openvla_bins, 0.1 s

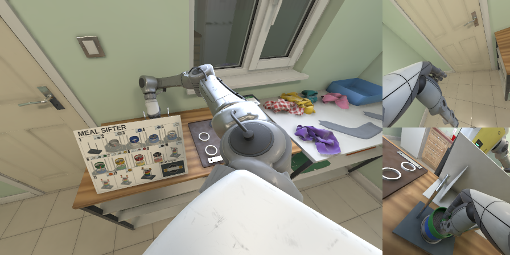R -192 -23 760, 0 71 71, 25 68 -69, 0, tips 17 39 134, 18 62 136, 7 49 68, -11 47 60. L -621 292 65, 0 71 71, 78 44 -44, 104, tips 9 10 133, 25 -112 135, 6 -113 135, -11 -113 131. Base. Head -51 45. Camera 626, 0 -70 -71

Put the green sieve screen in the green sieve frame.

128 128 128 128 128 128 1 128 128 128 128 128 128 128 128 128 128 128 128 128 128 128 128 128 128 255 128 128 128 128 128 128 128 128 128 128 128 128 128 128 128 128 128
